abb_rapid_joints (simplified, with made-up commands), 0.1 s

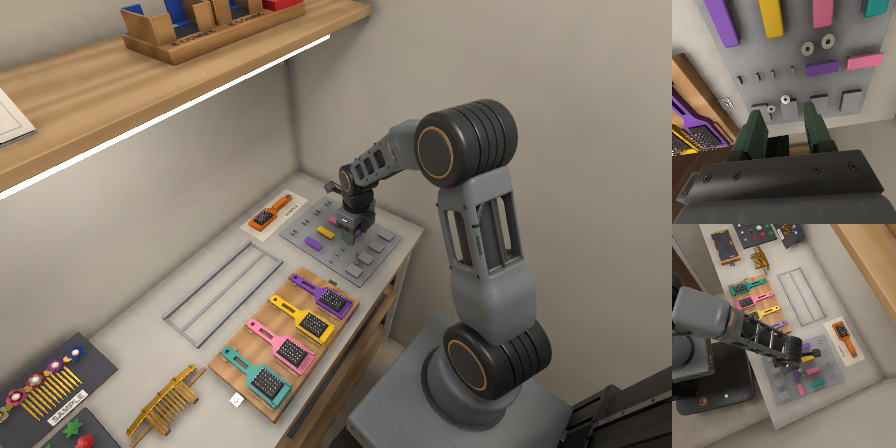R joints 19 28 111 1 41 -26, 462 -136 96, 0 1 -100, 11 -99 -1, 46. Torso joints 493. Base. Camera 89 321 759, 47 -49 -73, -71 -70 1
MoveAbsJ [18.9,28.0,111.5,0.6,40.6,-25.8], v10, fine, tool0;
g_MoveTo 45.9;
Set_torso [492.8];
Set_base [0.0,0.0,0.0];

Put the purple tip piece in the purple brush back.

MoveAbsJ [22.5,32.7,104.7,0.0,42.3,-28.6], v300, fine, tool0;
